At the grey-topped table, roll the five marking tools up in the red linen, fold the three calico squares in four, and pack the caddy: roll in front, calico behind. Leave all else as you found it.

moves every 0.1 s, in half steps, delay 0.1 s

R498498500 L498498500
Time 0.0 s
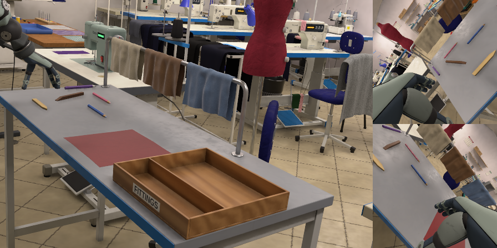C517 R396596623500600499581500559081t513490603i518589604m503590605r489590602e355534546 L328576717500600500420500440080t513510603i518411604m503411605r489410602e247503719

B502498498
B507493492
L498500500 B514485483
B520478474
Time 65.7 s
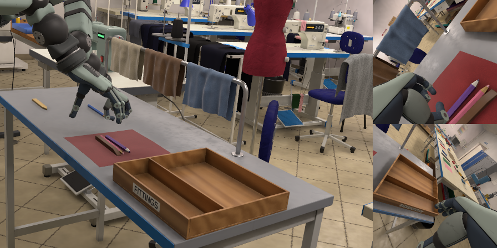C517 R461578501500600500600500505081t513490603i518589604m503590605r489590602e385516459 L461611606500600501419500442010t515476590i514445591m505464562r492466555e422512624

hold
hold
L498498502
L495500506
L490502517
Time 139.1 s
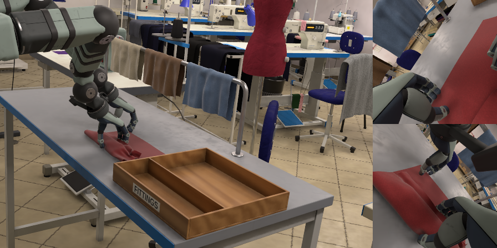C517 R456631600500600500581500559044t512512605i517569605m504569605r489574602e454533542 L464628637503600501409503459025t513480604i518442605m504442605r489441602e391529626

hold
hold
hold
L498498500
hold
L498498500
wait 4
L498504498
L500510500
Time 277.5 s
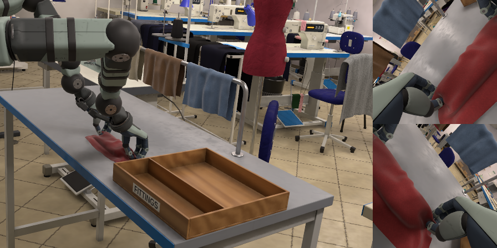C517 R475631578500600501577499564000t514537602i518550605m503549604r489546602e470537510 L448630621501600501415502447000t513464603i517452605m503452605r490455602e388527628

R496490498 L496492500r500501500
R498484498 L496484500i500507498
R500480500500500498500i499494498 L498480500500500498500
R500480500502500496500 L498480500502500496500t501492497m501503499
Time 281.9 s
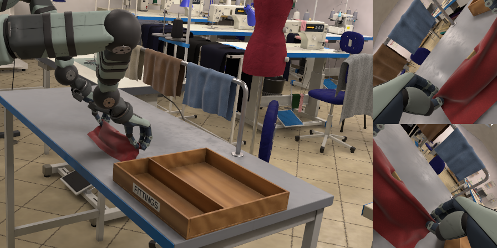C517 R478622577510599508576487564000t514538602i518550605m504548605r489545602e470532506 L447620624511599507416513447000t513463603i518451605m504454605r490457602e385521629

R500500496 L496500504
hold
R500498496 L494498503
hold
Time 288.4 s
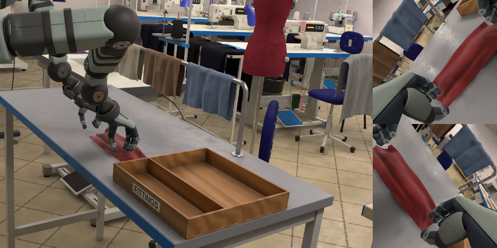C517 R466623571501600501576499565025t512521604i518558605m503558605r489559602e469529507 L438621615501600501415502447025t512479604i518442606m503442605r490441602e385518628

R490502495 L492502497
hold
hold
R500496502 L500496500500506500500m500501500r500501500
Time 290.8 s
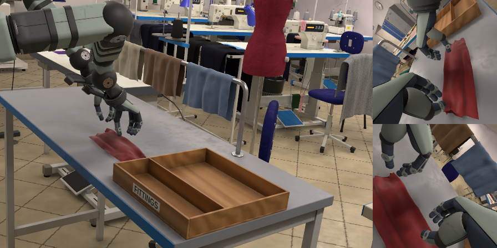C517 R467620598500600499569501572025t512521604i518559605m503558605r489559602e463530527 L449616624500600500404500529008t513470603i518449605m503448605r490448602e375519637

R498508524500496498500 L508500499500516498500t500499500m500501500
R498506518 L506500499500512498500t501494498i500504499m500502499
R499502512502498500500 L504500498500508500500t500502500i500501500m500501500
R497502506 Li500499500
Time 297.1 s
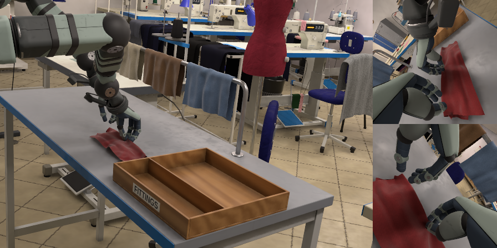C517 R467626604500600500567500574000t513537602i518548604m504547605r489544602e462535531 L451617624500600500409500541011t513472604i518449605m503449605r490449602e377521636

R500486500
R502486500
R502486500
R502486500
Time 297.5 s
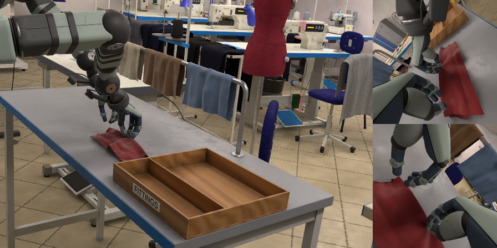C517 R468623604500600500567500574000t513537602i518548604m504547605r489544602e462534530 L451617624500600500409500541011t513472604i518449605m503449605r490449602e377521636

R502488500i499497499
R502490500
hold
hold
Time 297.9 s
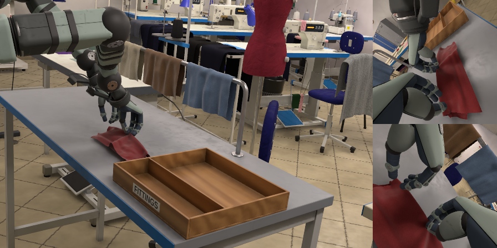C517 R469622605500600500567500574000t513537602i517548604m504547605r489544602e462533530 L451617624500600500409500541011t513472604i518449605m503449605r490449602e377521636

hold
hold
hold
hold
R496500498500502498500
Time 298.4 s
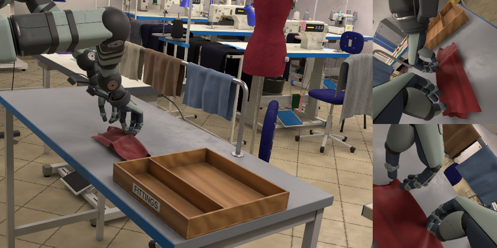C517 R469622605500600500567500574000t513537602i517548604m504547605r489544602e462533530 L451617624500600500409500541011t513472604i518449605m503449605r490449602e377521636

R494500495502504498500
R493500493504508496500
R491500491505510494500
R491502493505512494500
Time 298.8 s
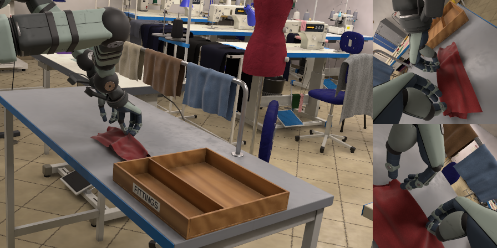C517 R468622604503600502571497571000t513537602i517548604m504547605r489544602e461533531 L451617624500600500409500541011t513472604i518449605m503449605r490449602e377521636

R491502493505512494500
R491502493505512494500
R491500491505510494500
R491500493504508496500
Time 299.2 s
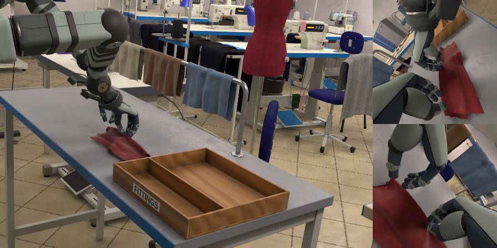C517 R466623603507600505576491564000t513537602i517548604m504547605r489544602e460534533 L451617624500600500409500541011t513472604i518449605m503449605r490449602e377521636

R494500495502506496500
R496500496500504498500
R498498498
hold
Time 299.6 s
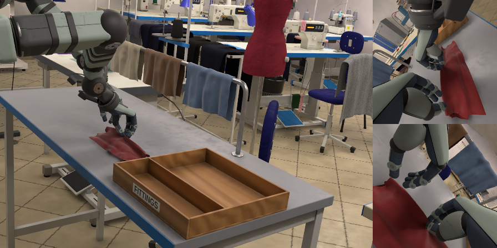C517 R465623602508599506578490562000t513537602i517548604m504547605r489544602e460534534 L451617624500600500409500541011t513472604i518449605m503449605r490449602e377521636

hold
hold
hold
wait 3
R500500500500498502500 L501500494498500498500i500501500
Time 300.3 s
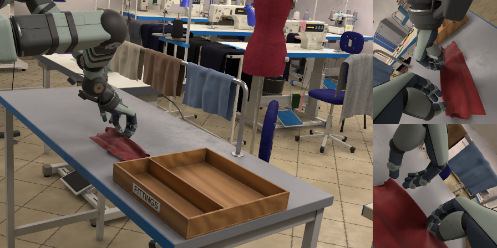C517 R465623602508599506578490562000t513537602i517548604m504547605r489544602e460534534 L451617624500600500409500541011t513472604i518449605m503449605r490449602e377521636

R502502500498496504500 L505504490498500496500t500499500m500501500r500501500
R506506503495494506500 L507506487497500494500t500496499i500502499
R508508503495490508500 L510508483497500492500t500499500i500501500
R506510503495490508500 L512512483497500492500t500497499i500502499r500501500
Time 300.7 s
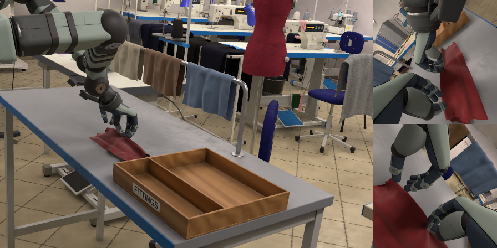C517 R466624603505600504576494565000t513537602i517548604m504547605r489544602e461535533 L453618622504600498409504541008t513470604i518450605m503450605r490449602e377524637

R506508503497492506500 L512514481497500492500t501491497i500505499m500503499
R504508502498494504500 L510514485497498492500t502484494i499509497m500505498
R504506502 L507510489497500494500t500503501i500498501m500501500
R500506502498498502500 L503508492498500496500t500505502i500497501
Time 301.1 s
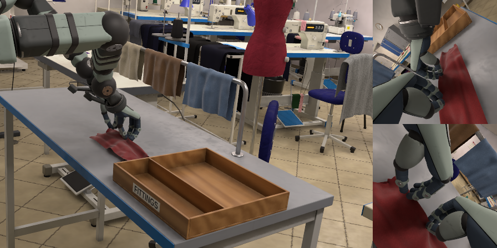C517 R468626604501600501573498569000t513537602i517548604m504547605r489544602e461535532 L456621619509599496409510540000t513462601i517454604m503453604r490450602e379528637

L503504494t500508503
R500500498 L501502494i500499501
hold
Lm500499500
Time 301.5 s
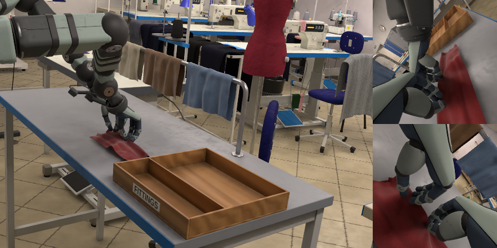C517 R468627604500600500572499569000t513537602i517548604m504547605r489544602e461536533 L456622618511599495409511540006t513470604i517451605m503452605r490450602e379529637

hold
hold
L498500500
L498504500
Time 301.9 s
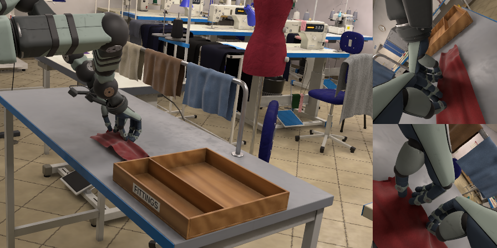C517 R468627604500600500572499569000t513537602i517548604m504547605r489544602e461536533 L456622618511599495409511540007t513470604i517451606m503451605r490450602e379529637

L498506498
L498508498
L500508498
L500508498e500518504
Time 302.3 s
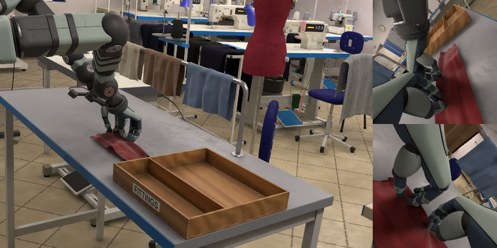C517 R468627604500600500572499569000t513537602i517548604m504547605r489544602e461536533 L456624618510599495409511540007t513470604i517451606m503451605r490450602e380530637

L498508498e497518506
L496508500e500512502
L498508500t499501500e504510498
L498508498e506514499
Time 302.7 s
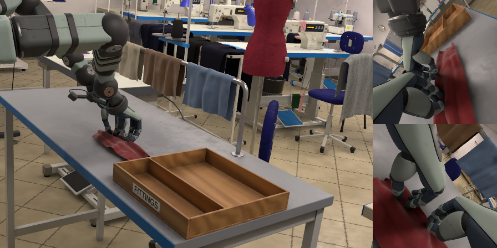C517 R468627604500600500572499569000t513537602i517548604m504547605r489544602e461536533 L456626618511599495409512540007t513470604i517451606m503451605r490450602e379532638

L498498498
hold
hold
Lt501500500
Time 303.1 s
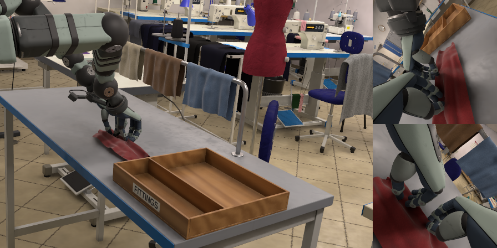C517 R468627604500600500572499569000t513537602i517548604m504547605r489544602e461536533 L456626618510599496409511540007t512470604i517451606m503451605r490450602e379532638

hold
hold
hold
L498500498
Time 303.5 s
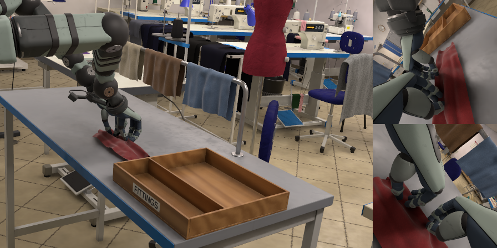C517 R468627604500600500572499569000t513537602i517548604m504547605r489544602e461536533 L456626618510599496409511540007t512470604i517451606m503451605r490450602e379532638

L498502498
L500506498t501501501
L500508498
L498508496498500500500
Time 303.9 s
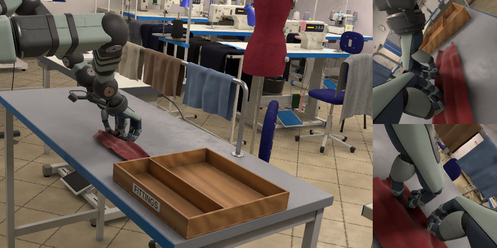C517 R468627604500600500572499569000t513537602i517548604m504547605r489544602e461536533 L457626618511599496409512540006t512470604i517451606m503451605r490450602e379533638

hold
L496508498500500500500
hold
Lt502503500
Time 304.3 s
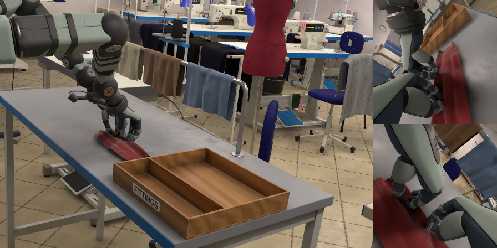C517 R468627604500600500572499569000t513537602i517548604m504547605r489544602e461536533 L457627618511599495409512540005t512469604i517451606m503451605r490450602e379533638

L498506498
Lt502504500
Lt502504501
Li500499499
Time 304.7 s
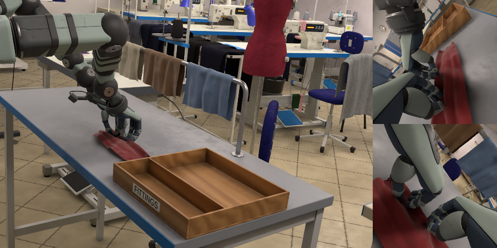C517 R468627604500600500572499569000t513537602i517548604m504547605r489544602e461536533 L457627618511599495409512540006t512470604i517451606m503451605r490450602e379533638

L496506498
Lt502504502
Lt501500500i500501500r500502500
Lt501493498i500505499m500502499r500506500
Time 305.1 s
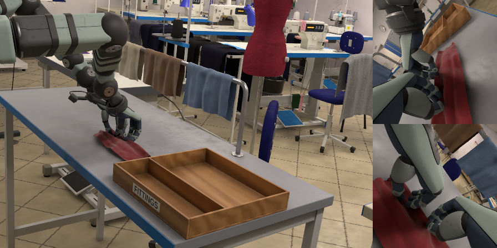C517 R468627604500600500572499569000t513537602i517548604m504547605r489544602e461536533 L457627618511599495409512540006t512469604i517451605m503451605r490450602e379533638

Rt501504499 Lt502486494i500509497m500504498
R500496500t501507497i500495498m500498499 Lt502488495
R502494500 L498504498t501494497i500505498
R502492500t501507497i500494498 L498504498t501498500i499503499m500501500
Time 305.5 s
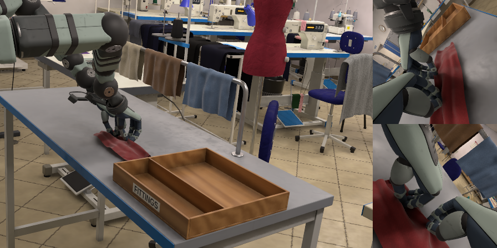C517 R468626604500600500572499569000t513537602i517548604m503547604r489544602e461536533 L457627618511599495409512540000t513460600i518455603m503454603r490456602e379534638

R502492500m500498499 L498504498t501500501
R504492500 Lt501500501i499502500m500500501
R504492500 L498506498t501501501i500502500r500501500
R504492502 Lt501503501i500501500
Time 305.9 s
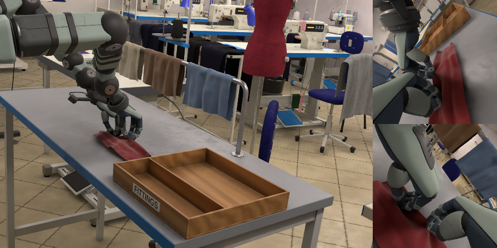C517 R469625605500600500572500569000t513537602i518548604m503547604r489544602e461535533 L457627618511599495409512540000t512462602i517455604m503454604r490456602e379534638

R504492502 Lt501503501r500502500
R504490500 Lt501504501i500500501m500499500
R504490500 Lt501504502
R498498498 Lt501505502i500499501m500499501
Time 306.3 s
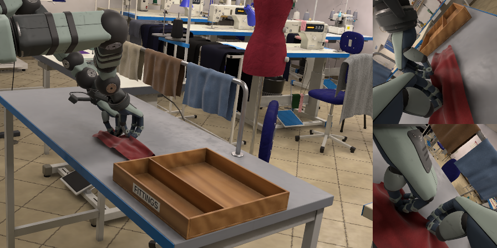C517 R469624605500600500572500569000t513537602i518548604m503547604r489544602e461534533 L457627618512599495409513540000t512464602i517455605m503454604r490458602e380534638

R498502498
hold
hold
Lt501503501m500501500
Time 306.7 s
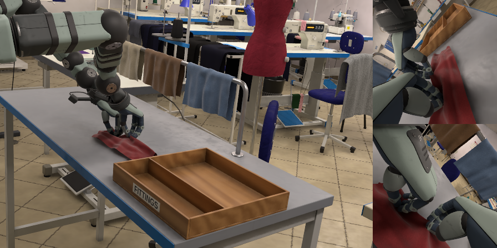C517 R469624605500600500572499569000t513537602i518548604m503547604r489544602e461534533 L457627618512599495409513540000t512464603i517454605m503453605r490458602e380534638

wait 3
Lt501504502
Lr500501500
hold
Li501500500
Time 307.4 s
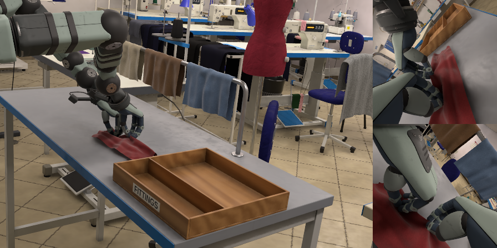C517 R469624605500600500572499569000t513537602i518548604m503547604r489544602e461534533 L457627618512599495409513540000t512463603i517454605m503454605r490458602e380534638

hold
Li500501500
hold
hold
hold
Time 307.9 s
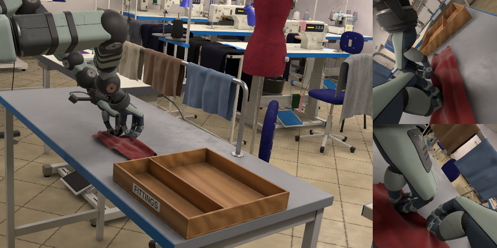C517 R469624605500600500572499569000t513537602i518548604m503547604r489544602e461534533 L457627618512599495409513540000t512463603i517454605m503454605r490459602e380534638

Lr500501500
Lt501504501
hold
hold
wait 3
